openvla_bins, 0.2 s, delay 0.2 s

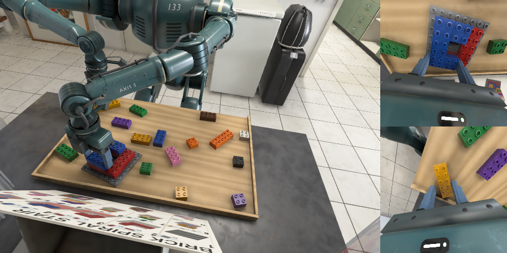R -326 -112 792, -8 72 69, 54 61 -58, 41. L -263 93 592, -7 73 68, 91 33 -26, 63. Base. Camera 549, 8 -72 -69

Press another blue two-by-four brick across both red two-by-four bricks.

128 128 128 128 128 128 94 128 122 121 128 127 129 116 128 128 128
